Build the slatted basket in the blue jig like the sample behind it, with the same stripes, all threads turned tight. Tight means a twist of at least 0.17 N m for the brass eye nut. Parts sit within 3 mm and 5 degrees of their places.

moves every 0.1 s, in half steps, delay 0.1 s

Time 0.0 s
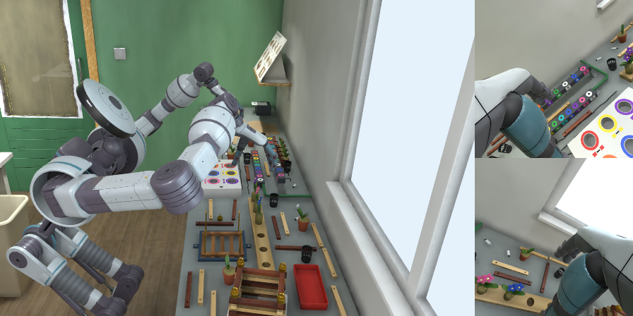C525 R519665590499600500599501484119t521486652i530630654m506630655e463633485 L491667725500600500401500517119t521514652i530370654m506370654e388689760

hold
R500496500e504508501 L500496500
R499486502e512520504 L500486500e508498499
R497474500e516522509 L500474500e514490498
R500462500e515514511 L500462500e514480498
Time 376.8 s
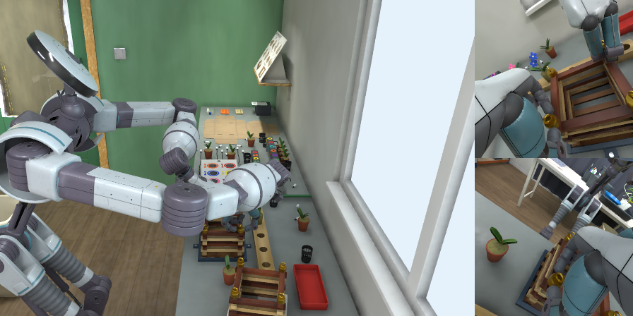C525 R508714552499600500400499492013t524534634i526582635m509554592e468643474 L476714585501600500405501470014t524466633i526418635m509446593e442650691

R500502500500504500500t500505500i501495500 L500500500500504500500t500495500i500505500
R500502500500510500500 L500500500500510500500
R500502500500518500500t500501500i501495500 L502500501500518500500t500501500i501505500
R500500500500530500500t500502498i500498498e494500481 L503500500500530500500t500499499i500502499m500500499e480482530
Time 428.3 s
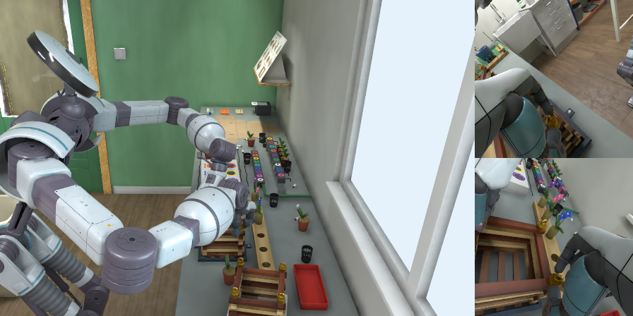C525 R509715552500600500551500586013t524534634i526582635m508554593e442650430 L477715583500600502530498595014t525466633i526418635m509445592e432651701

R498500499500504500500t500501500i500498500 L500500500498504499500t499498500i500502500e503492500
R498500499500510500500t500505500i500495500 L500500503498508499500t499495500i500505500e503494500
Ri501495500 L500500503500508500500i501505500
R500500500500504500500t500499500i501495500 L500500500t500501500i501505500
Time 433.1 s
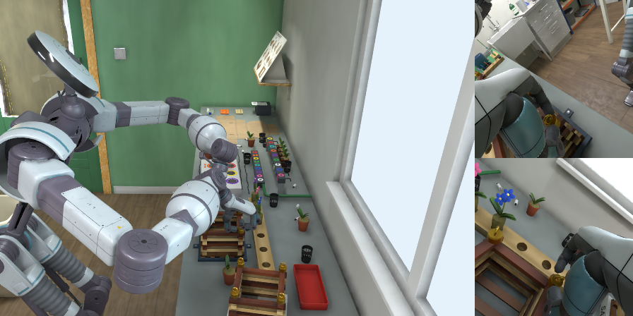C525 R509715551500600500599500516014t524534633i526582635m509554592e447655436 L477715583501600500538499592006t524462632i526424635m509446587e433652700

L498502499500548500500m500500496
L498502499502556501500e539504457
L498502499502558501500m500500497
L498502499503560500500
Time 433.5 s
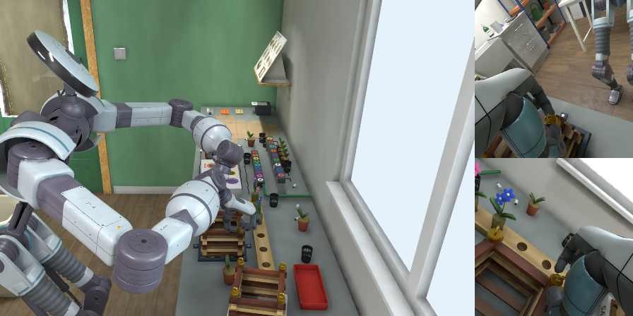C525 R509715551499600500599501516014t524534633i526582635m509554592e447655436 L477714583501600500564499577006t527461633i526424636m509446582e439652694

L497502500503558500500t497484493m500499498e537496453
L500502500502548501500
L501502498502534501500i504517490m500498499
L500502497502518501500
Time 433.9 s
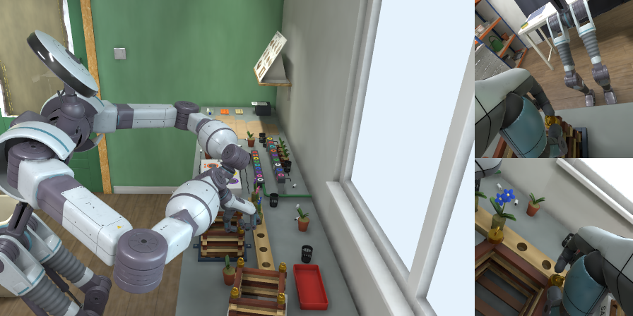C525 R509715551500600500599500516014t524534633i526582635m509554592e447655436 L476714583502600500589499546006t528461633i526424636m509445580e446652685

L500502497500508500500
hold
hold
R501498498t500498500i499502500 L501502498t497488494i501513493
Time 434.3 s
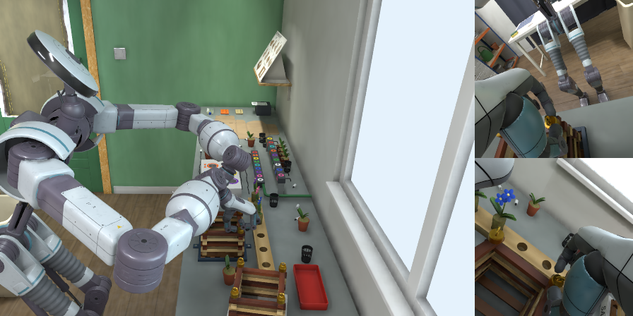C525 R509715551500600500599500516014t524534633i526582635m509554592e447655436 L476714583501600500592499538007t529461633i529424636m509444579e448652684

Rt500495500i499506500 L501500498t499496498i500505498
Rt501491502i499509500 Lt500501500i500499500
R500500500t500490505i498510504
Rt496489510i497510509 Lt500501500i500499500
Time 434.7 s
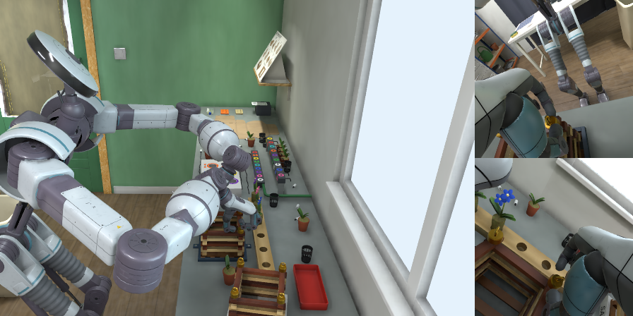C525 R509714551500600500599500516025t524527634i525590635m509554592e447655436 L476714583501600500592499538008t529462633i529423636m509444579e448652683

R500498500t496490513i497508513 L501496498t500501500i500499500
R500488500t498489515i498507513 L500476500t500504500i500497499
R498480499 L500452503500496500500t498508501i499492499m500501504e501472506
R497462498t499487506i500502504 L502430511500484500500t497509501i497490500m500500507e491460523
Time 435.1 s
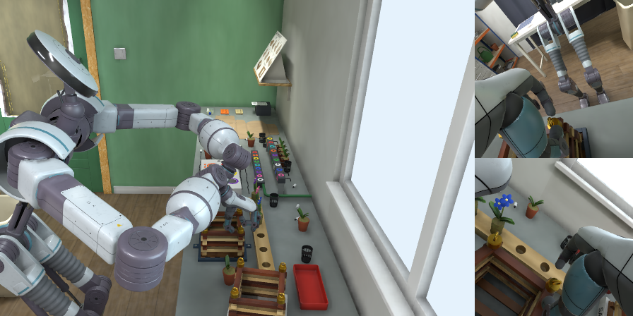C525 R509711552499600500599501516037t522520650i521602651m509554592e447654437 L476711583501600500592499538012t529465633i529421635m509444579e448651683

R496444495t500495501 L502424524500468500500t496509500i496489500m500500507e474462543
R490436483501496498500 L503448540500446500500t496510506i496490504m500500507e450476568
R481450469500492500500t500501499 L503482554499430502500t494511511i496490509m500501506e430488585
R475472452500490500500t500501499 L502500558499424502500t496511515i497492513m500501505
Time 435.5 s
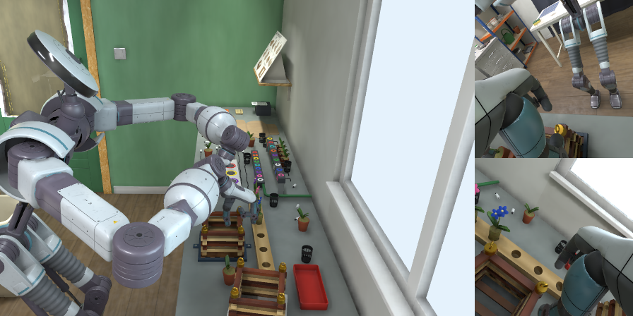C525 R507701549500600500598500518046t521512653i521603653m509554592e446649434 L477698589502600501577498564031t525477637i525407638m509445588e442643692

R472488440500488500500 L505500558499422502500t498509513i498493513
R470500433499486502500e436486438 L506502556497422500500t500504507m500500502e407492583
R467502434499486502500t499500500e435484440 L504504555497422500500t500503503i499498504e403486575
R468500435500486500500e431486442 L503502557498424499500t500503501e403486568
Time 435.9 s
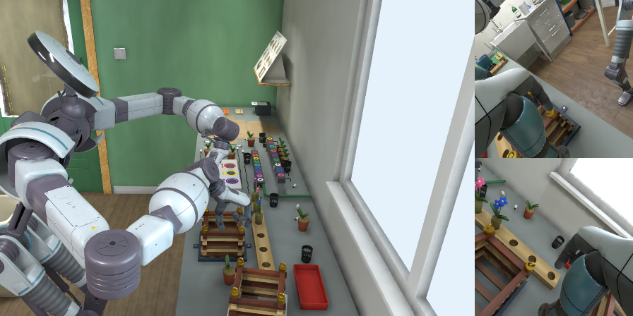C525 R501698536500600500596500527045t521513652i521603654m509554592e435646422 L478698601500600501530499595046t522488652i522397653m509446593e424642710

R468502435500486500500e427490444 L504504560498424499500t500499500e405486559
R468504435500486500500e426490448 L505504558500422500500
R470502436500488503500e427488451 L506504556500422500500t500498499
R468504435500488503500e424488455 L504506555500422500500
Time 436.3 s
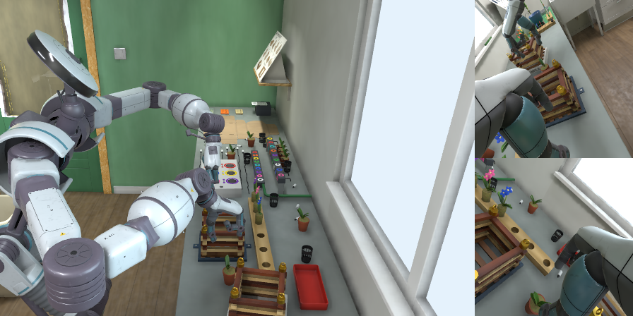C525 R495698522501600500593500537045t520513652i521603654m509554592e420643410 L479699614500600501473499596046t521487652i521397654m509446593e404639723

R470502436500486500500e422486458 L505502558500422497500t499500500
R467502436500486500500 L505504558501424498500
R469500438500488500500 L504504555501426498500
R476502448500490503500 L504504545501438498500
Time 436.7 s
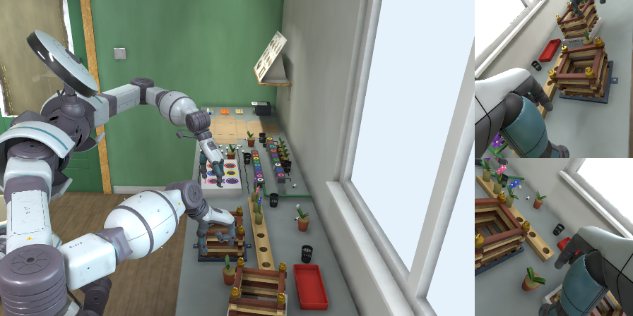C525 R488699508501600500589500546045t520513652i521603654m509554592e403641401 L479699626499600500425500566046t521487652i521397654m509446593e388637729

R484502464500492503500 L504502532501456498500
R494502481 L503504517500476500500
L502504507
hold
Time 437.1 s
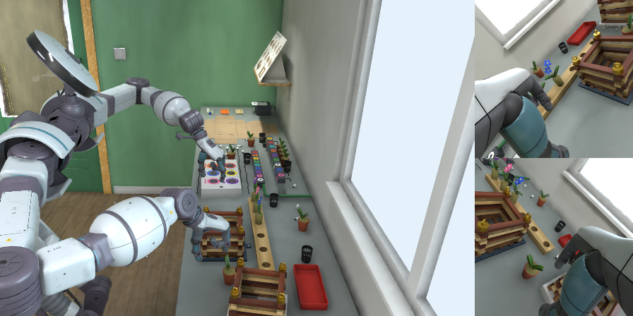C525 R485699502500600500587500550045t520513652i521603654m509554592e393639396 L480700632500600499410500543046t520487652i521397654m509446593e382637731

R500500500 L500500500503500500500
L500500500
hold
hold
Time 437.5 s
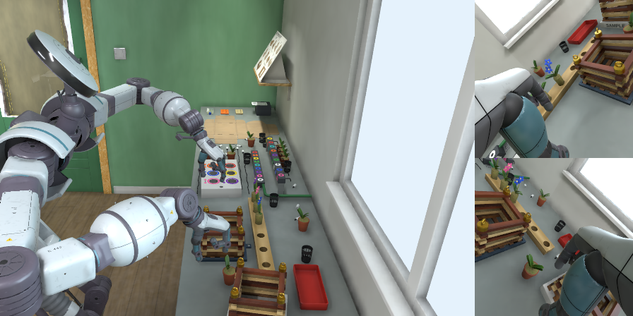C525 R485699502500600500587500550045t520513652i521603654m509554592e393639396 L480700632500600500410500543046t520487652i521397654m509446593e383637731

hold
hold
hold
hold
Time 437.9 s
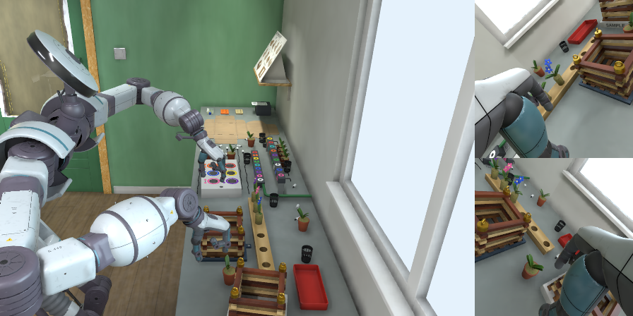C525 R485699502499600500587501549045t520513652i521603654m509554592e393639396 L480700632500600500410500543046t520487652i521397654m509446593e383637731

hold
hold
hold
hold
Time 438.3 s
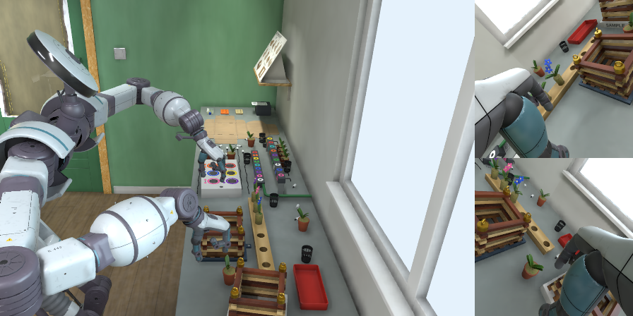C525 R485699502499600500587501549045t520513652i521603654m509554592e393639396 L480700632500600500410500543046t520487652i521397654m509446593e383637731

done
